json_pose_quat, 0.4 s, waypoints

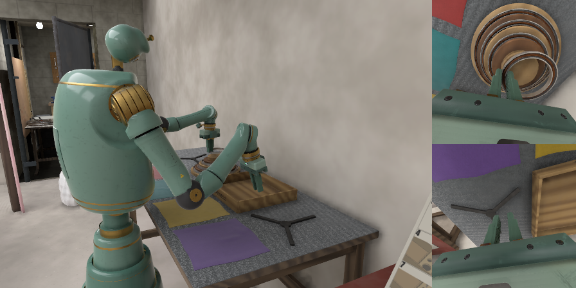R 480 -250 140, 25 -1 -97, 1 100 -1, 16. L 575 385 134, 0 0 -100, 98 20 0, 11. Base. Camera -108 -1131 540, 42 88 -22, 90 -43 -1
{"right": {"position": [0.480, -0.250, 0.140], "rotation": [0.128, 0.003, 0.992, -0.003], "gripper": 0.016}, "left": {"position": [0.575, 0.385, 0.134], "rotation": [0.001, -0.634, -0.773, -0.001], "gripper": 0.011}, "base": [0.000, 0.000, 0.000]}

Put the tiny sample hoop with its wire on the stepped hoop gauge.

{"left": {"position": [0.563, 0.384, 0.122], "gripper": 0.000}}
